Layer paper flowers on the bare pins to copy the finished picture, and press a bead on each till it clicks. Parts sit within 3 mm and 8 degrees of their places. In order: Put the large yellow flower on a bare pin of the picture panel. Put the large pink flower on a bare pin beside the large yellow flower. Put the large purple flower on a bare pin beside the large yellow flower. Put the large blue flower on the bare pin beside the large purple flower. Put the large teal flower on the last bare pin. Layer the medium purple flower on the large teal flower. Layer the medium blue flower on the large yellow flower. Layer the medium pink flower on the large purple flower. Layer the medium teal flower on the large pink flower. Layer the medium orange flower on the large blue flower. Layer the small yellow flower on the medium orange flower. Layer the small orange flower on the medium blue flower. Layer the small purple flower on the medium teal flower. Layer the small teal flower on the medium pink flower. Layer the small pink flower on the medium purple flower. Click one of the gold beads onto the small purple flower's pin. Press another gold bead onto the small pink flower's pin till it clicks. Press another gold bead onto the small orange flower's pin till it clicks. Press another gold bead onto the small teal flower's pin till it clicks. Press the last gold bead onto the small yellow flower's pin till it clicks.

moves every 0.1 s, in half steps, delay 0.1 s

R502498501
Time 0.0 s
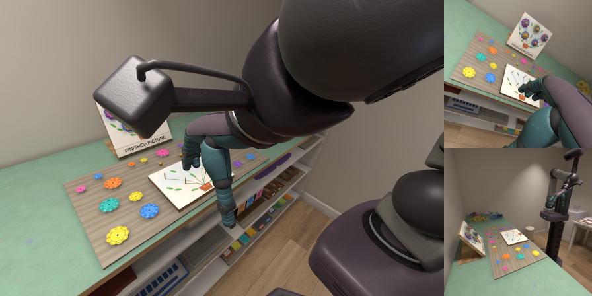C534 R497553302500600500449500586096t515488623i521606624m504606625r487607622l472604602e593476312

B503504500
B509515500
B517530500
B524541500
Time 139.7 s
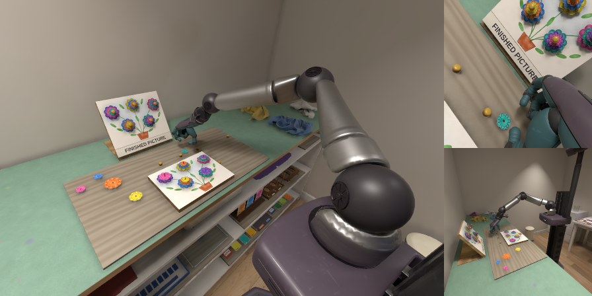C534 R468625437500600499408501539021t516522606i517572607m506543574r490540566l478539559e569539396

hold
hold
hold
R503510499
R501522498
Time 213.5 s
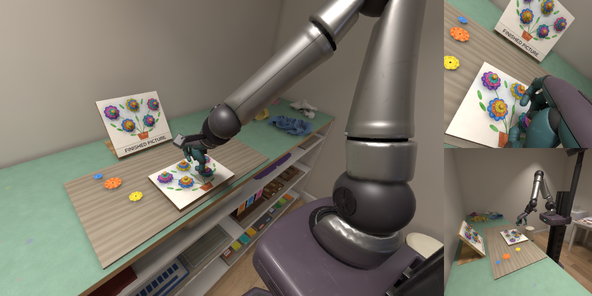C534 R485604374500600500440500580020t517522606i517572608m507543574r490541565l479539559e561486351

hold
hold
hold
hold
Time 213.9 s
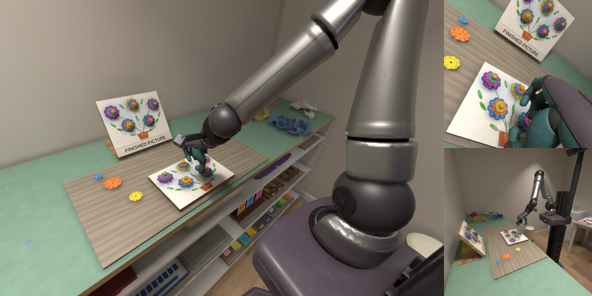C534 R485604373500600500440500580020t517522606i517572608m507543574r490540566l479539559e562485350

hold
hold
hold
hold
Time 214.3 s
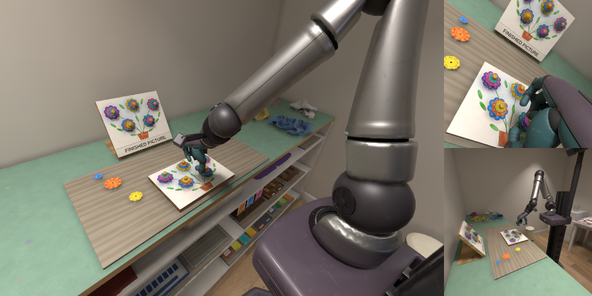C534 R485604373500600500440500580020t517522606i517572608m507543574r490540566l479539559e562485350

done
